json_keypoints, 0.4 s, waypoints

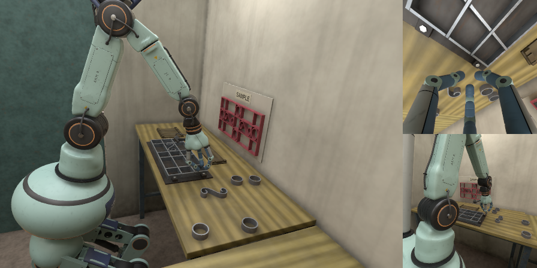R 384 -15 69, 27 0 -96, 89 38 25, 22, tips 0 -19 147, 16 9 147, -17 10 147. Base. Camera 209 -833 507, 18 92 -34, 98 -17 8
{"arm": {"points": [351.6, -14.3, 184.8, 365.0, -22.6, 63.9, 402.9, -6.5, 74.5], "thumb": [0.0, -19.5, 146.5], "index": [16.2, 9.4, 146.7], "middle": [-16.9, 9.7, 146.6]}, "base": [0.0, 0.0, 0.000]}

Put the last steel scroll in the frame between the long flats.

{"arm": {"points": [412.8, -101.8, 174.4, 398.7, -117.0, 54.2, 432.2, -88.8, 54.7], "thumb": [0.0, -19.7, 146.6], "index": [16.5, 9.5, 146.9], "middle": [-17.1, 10.2, 146.7]}, "base": [-0.3, 0.2, 0.000]}
